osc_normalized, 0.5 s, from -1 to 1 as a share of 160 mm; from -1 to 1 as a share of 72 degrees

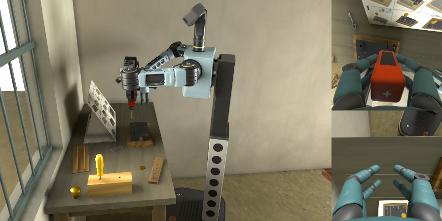R 445 -263 100, 1 -1 -100, -34 94 -1, 28, tips 19 -22 131, 19 22 131, -19 22 131, -19 -22 131. L 441 26 241, 2 -1 -100, 47 -88 2, 33, tips 19 25 130, 19 -24 130, -19 -26 130, -19 23 130. Base. Camera -80 1470 830, 19 -90 -40, -98 -22 2

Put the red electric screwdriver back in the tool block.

[0.001, 0.006, 0.001, 0.000, 0.000, 0.000, 0.49, 0.000, 0.000, 0.000, 0.000, 0.000, 0.000, 0.000, 0.000, 0.000, 0.000, 0.000, 0.000, -0.172, 0.732, 0.024, -0.001, 0.002, -0.007, 0.67, 0.000, 0.000, 0.000, 0.006, -0.006, 0.000, 0.000, 0.000, 0.000, 0.000, 0.000, 0.000, 0.000, 0.000, 0.000]
